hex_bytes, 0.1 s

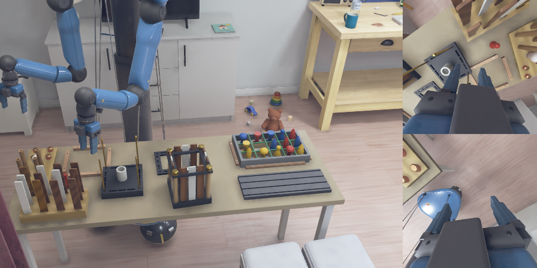R -860 1065 1643, -9 99 -6, -96 -7 28, 94. L -430 1022 1288, -6 99 -12, -86 1 52, 44. Base. Camera 1226, 1 59 81, 100 -1 0

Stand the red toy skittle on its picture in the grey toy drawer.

8008008008008008000008918E08857F97727FB87E800800800
